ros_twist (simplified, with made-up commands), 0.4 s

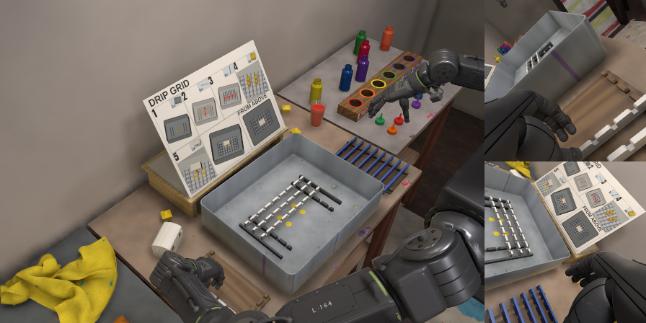R 434 -328 240, 0 0 -100, 86 51 0, 81, tips 13 -10 103, 18 89 104, 3 90 105, -11 90 102, -24 88 86. L 476 329 57, 0 -1 -100, -6 100 -1, 14, tips 12 -26 105, 20 -53 105, 6 -53 105, -8 -34 55, -18 -33 50. Base. Camera 14 691 1060, 50 -51 -70, -71 -70 0

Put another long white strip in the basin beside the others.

right_twist: {linear: {x: 0.000, y: 0.000, z: 0.000}, angular: {x: 0.00, y: 0.00, z: 0.00}}
right_gripper: {position: 0.081}
right_thumb: {thumb_x: 0.000, thumb_y: 0.000, thumb_z: 0.000}
right_index: {index_x: 0.000, index_y: 0.000, index_z: 0.000}
right_middle: {middle_x: 0.000, middle_y: 0.000, middle_z: 0.000}
right_ring: {ring_x: 0.000, ring_y: 0.000, ring_z: 0.000}
right_little: {little_x: 0.000, little_y: 0.000, little_z: 0.000}
left_twist: {linear: {x: 0.000, y: 0.000, z: -0.002}, angular: {x: -0.01, y: -0.01, z: -0.01}}
left_gripper: {position: 0.015}
left_thumb: {thumb_x: 0.000, thumb_y: 0.000, thumb_z: 0.000}
left_index: {index_x: 0.000, index_y: 0.000, index_z: 0.000}
left_middle: {middle_x: 0.000, middle_y: 0.000, middle_z: 0.000}
left_ring: {ring_x: 0.000, ring_y: 0.000, ring_z: 0.000}
left_little: {little_x: 0.000, little_y: 0.000, little_z: 0.000}
cmd_vel: {linear: {x: 0.000, y: 0.000}, angular: {z: 0.000}}
